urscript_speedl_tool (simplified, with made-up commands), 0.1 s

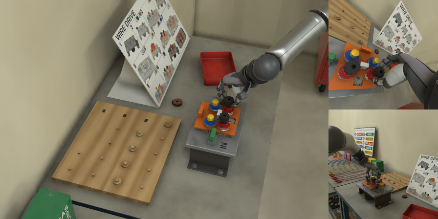R 199 919 983, 0 100 0, -66 0 76, 35, tips 12 15 104, 20 63 105, 5 63 105, -8 34 55. Base. Camera 1075, 0 70 71, 100 -1 0

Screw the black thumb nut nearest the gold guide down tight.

speedl(in_tool([0.000, 0.000, 0.000, -0.02, -0.01, -1.70]), a=5)
rq_move(144)
set_thumb([0.000, 0.000, 0.000])
set_index([0.000, 0.000, 0.000])
set_middle([0.000, 0.000, 0.000])
set_ring([0.000, 0.000, 0.000])
set_base([0.000, 0.000, 0.00])
